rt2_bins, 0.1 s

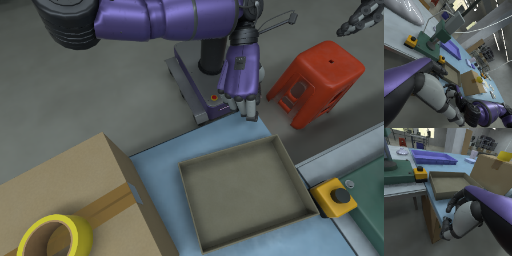R 681 -202 29, 28 26 -92, 70 -72 1, 14, tips 29 54 196, 37 111 198, 4 76 130, -17 70 116, -38 68 104. L 572 56 333, -12 -98 -16, -93 5 35, 168, tips 26 18 216, 37 -182 218, 7 -183 219, -22 -184 213, -49 -181 180. Camera 941 -565 669, -41 16 -90, 41 91 -2

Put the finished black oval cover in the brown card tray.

0 129 128 125 134 121 128 234 128 128 128 128 128 128 128 128 128 128 128 128 128 128 128 128 128 128 128 128 128 0 128 128 128 128 128 128 128 128 128 128 128 128 128 128 128
